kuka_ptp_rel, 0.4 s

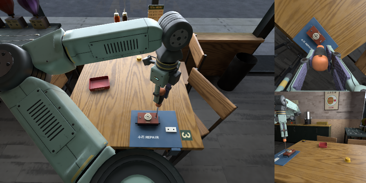R joints -55 107 68 131 62 95 -127, 539 -86 210, 0 0 -100, 73 -69 0, 31. Torso joints 602. Base. Head 0 50. Camera 233 0 597, 64 0 -77, 0 -100 0

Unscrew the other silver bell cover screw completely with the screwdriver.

PTP_REL {A1 1.71, A2 -3.24, A3 -1.09, A4 -0.14, A5 1.63, A6 3.06, A7 48.62}
GRIP(21.7)
